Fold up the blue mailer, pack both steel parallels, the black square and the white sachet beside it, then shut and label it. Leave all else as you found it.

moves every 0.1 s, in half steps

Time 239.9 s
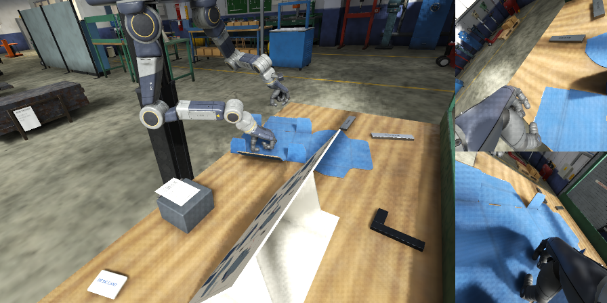C532 R526629456502600500597498524018t517523606i517570608m506543574r490540566l478539560e424579454 L554610530491599495413490452017t517476606i517430608m506457574r490460566l478461559e502562591

Rt501500500 L513576530e477500516
Rt500499500i499503502 L510574526
Rt499503500i500497500m500500499r500501499l501500499 L506554516
Rt500505499i501494498m500500497r500500497l501500497 L501530503
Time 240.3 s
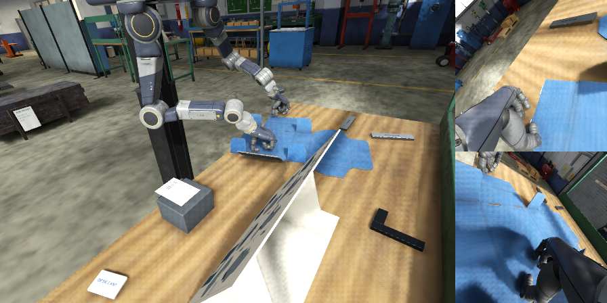C532 R526629456502600500597498524018t517523605i517570607m506543574r490540566l479539560e424579454 L557627536490599495413489452017t517476606i517430608m506457575r490460566l478461559e498562593

Rt500508499i501491498 L493512486
Ri501494498m500500497r500500497l501500497 L489502475
Ri500499501m500500497r500500497 L489500480
Rt500501502i499502502m500500497r500500497l501500498 L495502491
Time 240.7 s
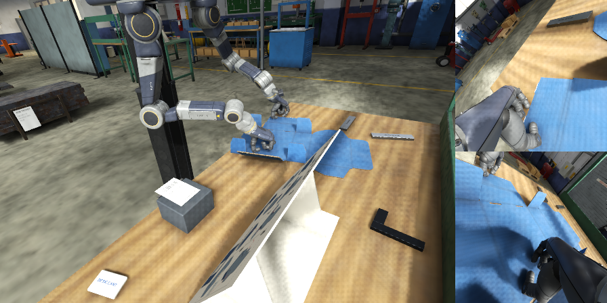C532 R526629456501600500597499524008t517529604i518563605m506543570r490540562l479539556e424579454 L556629534491599496413490452018t517476606i517429608m506457575r490460566l478461559e498564591

Rt500498502i499504502m500500497r500500497l500500498 L496502489497502501500
Rm500500497r500501498l500501498 L495502487i500502500
Rt500497502i499505502l500501499
Rt501496502m500500501r500502501l500501501 L496500489i500504500
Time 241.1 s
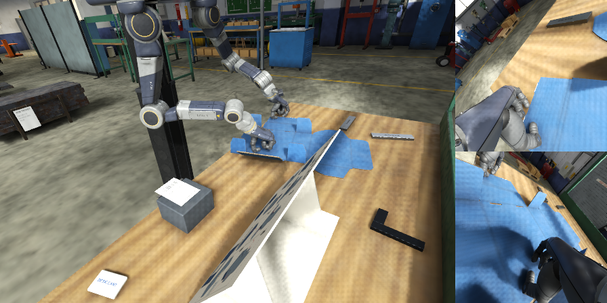C532 R526629456501600500597499524009t516529604i518563605m506544567r490540559l479540554e424579454 L556629533491599495413490452018t517476606i517428608m506457575r490460566l478461559e498564590

Rm500500503r500501502l500500502 L496488489
Rm500500503r500500502 L496476489i500505500
Ri499504503m500500503r500499502l501499502 L495480491i501507499
Rr500500502 L495488491i501507498
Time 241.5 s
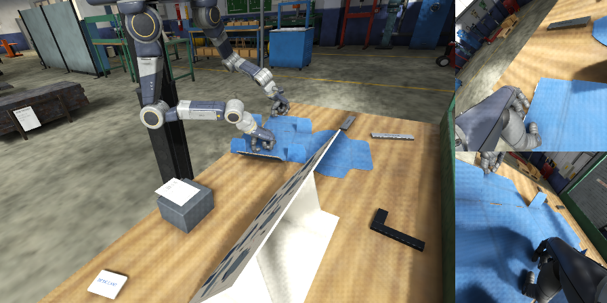C532 R526629456501600500597499524011t516528604i518564605m506543570r490541562l479540556e424579454 L556626533491599495413490452019t517476606i516427609m506457575r490460566l478461559e498564591

Ri499505503m500500502r500500502l500500502 L493484490i501508497
L494476489
Rt501497502m500500501r500500501l500500501 L494482489i501508497
Rm500500501 L493490490500502500500i501508497
